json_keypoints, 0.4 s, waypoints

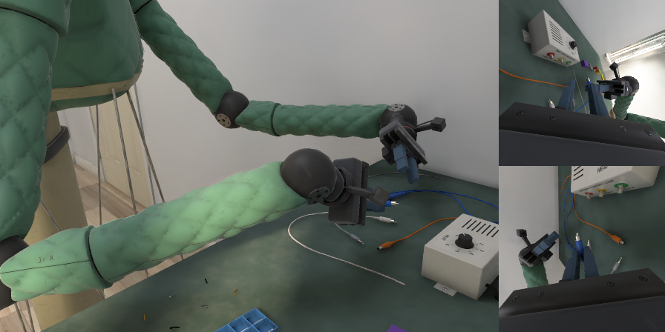R 617 -389 889, 76 39 -52, -26 -55 -79, 9. L 712 -320 913, -34 -91 -24, -66 5 75, 26. Camera 303 -1031 1252, 11 92 -37, 99 -14 -6
{"right": {"points": [525.8, -435.4, 951.3, 620.6, -380.4, 900.3, 612.9, -396.7, 876.9]}, "left": {"points": [753.4, -210.7, 941.9, 697.3, -318.7, 930.6, 727.4, -321.0, 896.2]}}

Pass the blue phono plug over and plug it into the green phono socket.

{"right": {"points": [549.1, -424.0, 963.9, 631.4, -395.4, 880.6, 621.0, -408.2, 868.6]}, "left": {"points": [781.9, -215.7, 957.5, 724.3, -317.7, 922.9, 760.0, -318.0, 894.3]}}
